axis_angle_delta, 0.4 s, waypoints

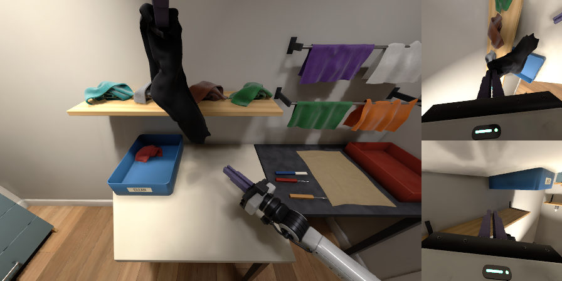R 522 -68 146, 77 64 0, -63 76 16, 7. L 510 93 602, 72 25 -65, -61 -21 -76, 5. Base. Head 0 38. Camera 156 0 577, 79 0 -61, 0 -100 0

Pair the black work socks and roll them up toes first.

right position: 0.2 -0.3 -0.2; rotation: -0.79 -0.60 -0.09 9.0; gripper: 0.9
left position: 0.0 0.0 0.0; rotation: -0.19 -0.82 0.55 0.5; gripper: 0.2
